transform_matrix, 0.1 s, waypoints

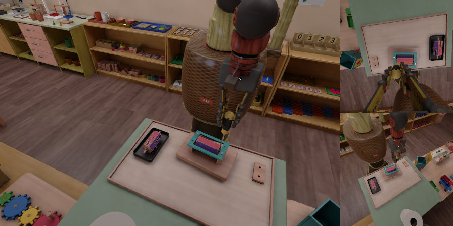R 409 129 935, 0 1 -100, -3 -100 -1, 24. Camera 853 170 1312, -67 -36 -65, -47 88 0
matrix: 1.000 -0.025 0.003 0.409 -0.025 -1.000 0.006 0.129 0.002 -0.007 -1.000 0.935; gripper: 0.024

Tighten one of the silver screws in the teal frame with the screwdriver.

matrix: 0.999 -0.040 0.002 0.410 -0.040 -0.999 -0.001 0.128 0.002 0.001 -1.000 0.934; gripper: 0.015
